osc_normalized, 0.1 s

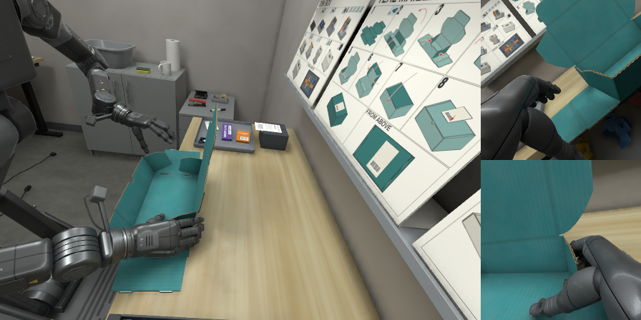R 498 -113 837, 24 78 -58, 96 -10 26, 90, tips 30 -4 125, 21 102 125, 4 99 125, -12 95 121, -27 96 107. L 356 187 873, 55 -12 -83, -81 16 -56, 96, tips 16 10 124, 21 -105 124, 3 -103 126, -12 -103 122, -27 -97 106. Base. Camera 591 -503 1303, 7 83 -55, 99 0 13

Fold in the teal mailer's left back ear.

[0.000, 0.000, 0.000, 0.000, 0.000, 0.000, -0.85, 0.000, 0.000, 0.000, 0.000, 0.000, 0.000, 0.000, 0.000, 0.000, 0.000, 0.000, 0.000, 0.000, 0.000, 0.000, 0.000, 0.000, 0.000, 0.000, 0.000, 0.000, -1.00, 0.000, 0.000, 0.000, 0.000, 0.000, 0.000, 0.000, 0.000, 0.000, -0.002, -0.008, 0.001, -0.002, -0.009, -0.007, 0.000, 0.000, 0.000]
